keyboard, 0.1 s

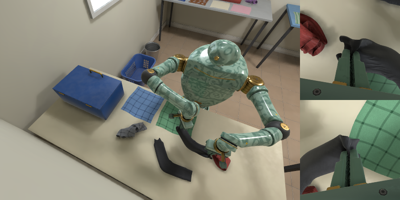R 208 804 348, -1 100 -1, -23 0 97, 3. L 351 804 188, 0 100 1, -92 -1 38, 3. Base. Camera 960, 1 83 56, 100 -1 0

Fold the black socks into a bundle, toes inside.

B 7 -16 0.0
